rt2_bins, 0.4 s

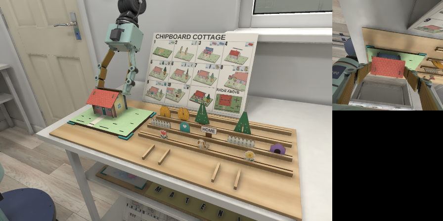R 448 -432 103, -58 -1 -81, 1 -100 1, 118. Base. Camera -94 -961 382, 77 43 -47, 46 -89 -6

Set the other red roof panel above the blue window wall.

0 131 128 132 128 128 128 97 128 128 128
